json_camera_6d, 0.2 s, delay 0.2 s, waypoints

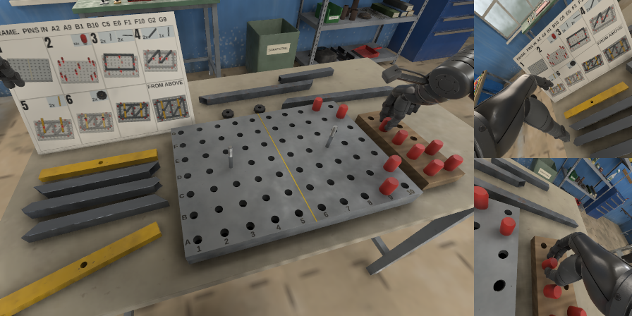R 406 -97 602, 0 67 75, 26 -72 64, 17, tips 15 31 124, 24 62 125, 6 62 125, -10 41 58, -21 41 53. L -388 -98 366, 0 67 74, 29 71 -64, 96, tips 15 12 123, 23 -106 124, 6 -106 125, -10 -41 66, -22 -39 60. Base. Head 0 41. Camera 440, 0 -67 -74
{"right": {"position": [0.406, -0.097, 0.602], "rotation": [-0.965, -0.191, 0.177, 0.260, -0.720, 0.643], "gripper": 0.017, "thumb": [0.015, 0.031, 0.124], "index": [0.024, 0.062, 0.125], "middle": [0.006, 0.062, 0.125], "ring": [-0.010, 0.041, 0.058], "little": [-0.021, 0.041, 0.053]}, "left": {"position": [-0.388, -0.098, 0.366], "rotation": [0.956, -0.218, 0.198, 0.295, 0.709, -0.640], "gripper": 0.096, "thumb": [0.015, 0.012, 0.123], "index": [0.023, -0.106, 0.124], "middle": [0.006, -0.106, 0.125], "ring": [-0.010, -0.041, 0.066], "little": [-0.022, -0.039, 0.060]}, "base": [0.000, 0.000, 0.000], "head": [0.000, 0.709]}

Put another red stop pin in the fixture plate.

{"right": {"position": [0.400, -0.125, 0.569], "rotation": [-0.968, -0.190, 0.165, 0.251, -0.717, 0.651], "gripper": 0.002, "thumb": [0.016, 0.044, 0.120], "index": [0.022, 0.057, 0.123], "middle": [0.005, 0.055, 0.121], "ring": [-0.010, 0.041, 0.057], "little": [-0.022, 0.042, 0.051]}, "left": {"position": [-0.388, -0.098, 0.365], "rotation": [0.957, -0.221, 0.187, 0.289, 0.711, -0.641], "gripper": 0.096, "thumb": [0.015, 0.012, 0.123], "index": [0.023, -0.106, 0.124], "middle": [0.005, -0.106, 0.125], "ring": [-0.010, -0.041, 0.066], "little": [-0.021, -0.039, 0.060]}, "base": [0.000, 0.000, 0.000], "head": [0.002, 0.709]}
